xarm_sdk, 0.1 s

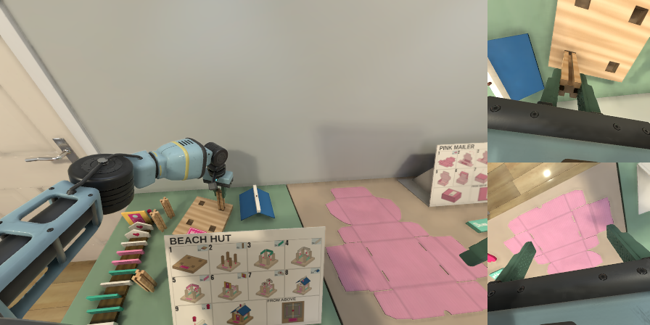R 324 -468 333, 1 -1 -100, 1 100 -1, 110. L 614 150 127, 0 0 -100, 19 98 0, 25. Base. Head 5 38. Camera 156 8 663, 79 7 -62, 9 -100 0
right.set_servo_cartesian([323.8, -468.2, 332.7, -179.6, 0.5, 179.6])
right.set_gripper_position(850)
left.set_servo_cartesian([614.3, 149.9, 126.6, -179.9, 0.0, 169.1])
left.set_gripper_position(190)
base.move(0.0, 0.0, 0.0)
head.move(5.1, 38.0)

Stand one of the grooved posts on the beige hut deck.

left.set_servo_cartesian([614.4, 148.9, 120.6, -179.8, 0.0, 169.0])
left.set_gripper_position(0)
base.move(-0.1, 0.2, 0.0)
